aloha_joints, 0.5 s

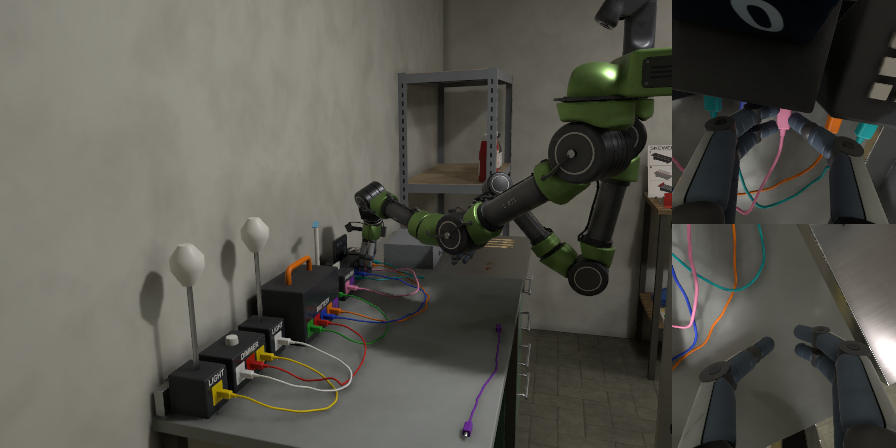R joints -7 3 137 32 -104 120, 480 -131 81, 34 -8 -94, -21 -98 0, 21, tips 0 -19 145, 12 19 146, -12 19 147. L joints -20 51 54 25 -78 123, 742 -47 46, 11 10 -99, 27 -96 -7, 9, tips 0 13 144, 12 -13 145, -12 -13 145. Torso joints 565. Base. Camera -102 1402 526, 54 -82 -20, -84 -54 -4
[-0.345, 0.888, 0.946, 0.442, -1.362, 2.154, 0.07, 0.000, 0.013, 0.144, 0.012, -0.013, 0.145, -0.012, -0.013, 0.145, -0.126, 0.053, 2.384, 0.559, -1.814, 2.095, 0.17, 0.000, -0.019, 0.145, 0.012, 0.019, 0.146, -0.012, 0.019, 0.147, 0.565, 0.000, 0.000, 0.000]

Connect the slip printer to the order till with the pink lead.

[-0.340, 0.911, 0.899, 0.431, -1.328, 2.158, 0.00, 0.000, -0.021, 0.122, 0.012, 0.016, 0.129, -0.012, 0.017, 0.128, -0.126, 0.056, 2.378, 0.558, -1.813, 2.094, 0.17, 0.000, -0.019, 0.145, 0.012, 0.019, 0.146, -0.012, 0.019, 0.147, 0.565, 0.000, 0.000, 0.000]
